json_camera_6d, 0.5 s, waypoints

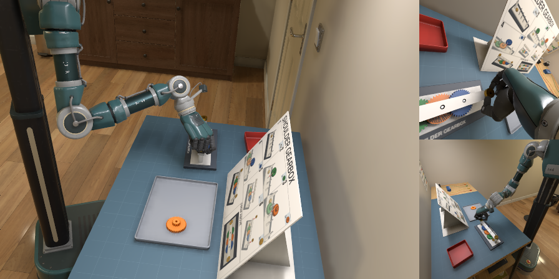R -29 39 1244, -7 82 56, 73 43 -54, 10, tips 18 29 106, 18 64 108, 6 44 68, -9 40 60, -21 40 54. Base. Camera 801, 7 -82 -57
{"arm": {"position": [-0.029, 0.039, 1.244], "rotation": [0.683, -0.368, 0.631, 0.727, 0.430, -0.536], "gripper": 0.010, "thumb": [0.018, 0.029, 0.106], "index": [0.018, 0.064, 0.108], "middle": [0.006, 0.044, 0.068], "ring": [-0.009, 0.040, 0.060], "little": [-0.021, 0.040, 0.054]}, "base": [0.000, 0.000, 0.000]}

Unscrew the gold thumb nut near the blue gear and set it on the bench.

{"arm": {"position": [-0.027, 0.040, 1.246], "rotation": [-0.353, -0.545, 0.761, 0.933, -0.145, 0.329], "gripper": 0.000, "thumb": [0.018, 0.036, 0.103], "index": [0.020, 0.054, 0.104], "middle": [0.006, 0.045, 0.063], "ring": [-0.010, 0.041, 0.057], "little": [-0.021, 0.041, 0.051]}, "base": [0.000, 0.000, 0.000]}
